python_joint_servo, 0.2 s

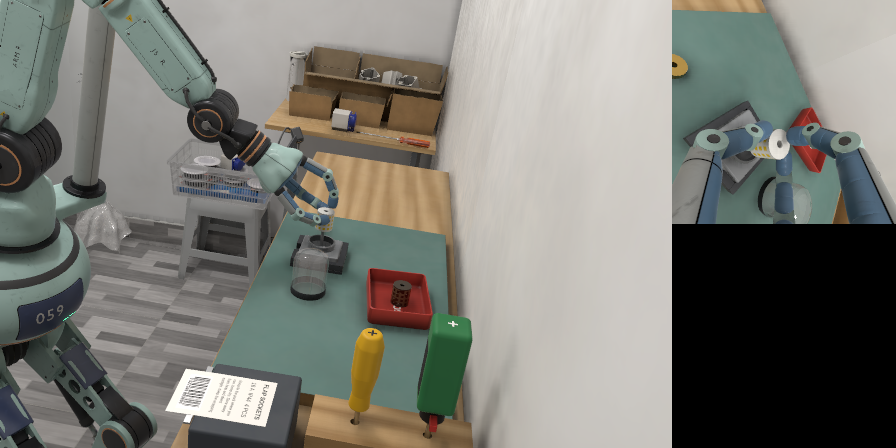R joints -26 0 130 -1 -15 54, 470 241 124, 72 40 -57, 67 -62 42, 22, tips 0 -22 146, 10 6 142, -21 12 146. Torso joints 159. Base. Camera 980 -694 606, -42 80 -43, 85 51 12
arm.servo_j([-0.446, 0.002, 2.262, -0.014, -0.266, 0.944])
arm.gripper.move(0.022)
arm.move_thumb(0.000, -0.022, 0.146)
arm.move_index(0.010, 0.006, 0.142)
arm.move_middle(-0.021, 0.012, 0.146)
torso.move(0.159)
base.move(0.000, 0.000, 0.000)

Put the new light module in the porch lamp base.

arm.servo_j([-0.442, 0.035, 2.277, -0.024, -0.313, 0.951])
arm.gripper.move(0.007)
arm.move_thumb(0.000, -0.013, 0.143)
arm.move_index(0.010, 0.005, 0.142)
arm.move_middle(-0.013, 0.001, 0.141)
